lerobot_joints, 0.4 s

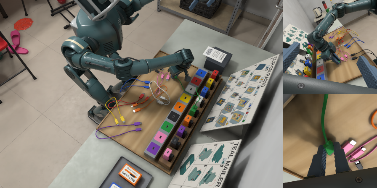R joints 106 2 -106 56 -54 90 77, 505 22 31, -23 11 -97, -44 -90 0, 16. L joints 109 58 -83 61 -12 96 -105, 477 287 304, -8 -98 -19, -77 18 -61, 110. Torso joints 204. Base. Camera 774 -768 1081, -29 47 -84, 85 52 0
{"right_j1.pos": 106.1, "right_j2.pos": 2.5, "right_j3.pos": -105.6, "right_j4.pos": 56.5, "right_j5.pos": -54.2, "right_j6.pos": 90.3, "right_j7.pos": 76.7, "right_grip.pos": 15, "left_j1.pos": 109.0, "left_j2.pos": 58.3, "left_j3.pos": -83.5, "left_j4.pos": 60.8, "left_j5.pos": -11.7, "left_j6.pos": 96.3, "left_j7.pos": -104.7, "left_grip.pos": 100, "t1.pos": 204.5, "forward.pos": 0.0, "left.pos": 0.0, "turn_left.pos": 0.0}

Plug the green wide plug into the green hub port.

{"right_j1.pos": 107.7, "right_j2.pos": 2.1, "right_j3.pos": -104.6, "right_j4.pos": 55.1, "right_j5.pos": -53.4, "right_j6.pos": 92.5, "right_j7.pos": 76.7, "right_grip.pos": 0, "left_j1.pos": 109.0, "left_j2.pos": 58.3, "left_j3.pos": -83.5, "left_j4.pos": 60.8, "left_j5.pos": -11.7, "left_j6.pos": 96.3, "left_j7.pos": -104.7, "left_grip.pos": 100, "t1.pos": 204.5, "forward.pos": 0.0, "left.pos": -0.1, "turn_left.pos": 0.0}
